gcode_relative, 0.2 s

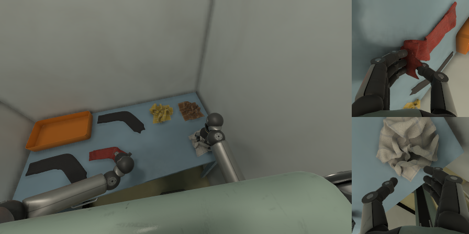R 423 -234 905, 2 1 -100, -57 -82 -1, 57, tips 0 -38 145, 23 37 147, 0 37 147, -23 37 147. L 426 281 838, 46 38 -80, 57 57 60, 14, tips 0 15 145, 23 -15 146, 0 -16 146, -23 -15 146. Base. Head -9 54. Camera 124 -9 1625, 58 -9 -81, -15 -99 0

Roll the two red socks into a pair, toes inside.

T1 G91 G1 X0.7 Y-0.3 Z-0.4 A0.0 B0.0 C0.0 S57.3
T2 G91 G1 X-20.0 Y-4.0 Z-13.7 A1.9 B0.8 C-2.4 S6.6
T2 M100 (thumb) 0.0 -3.3 0.0
T2 M100 (index) 0.0 3.1 0.0
T2 M100 (middle) 0.0 2.3 0.0
T2 M100 (ring) 0.0 3.1 0.0
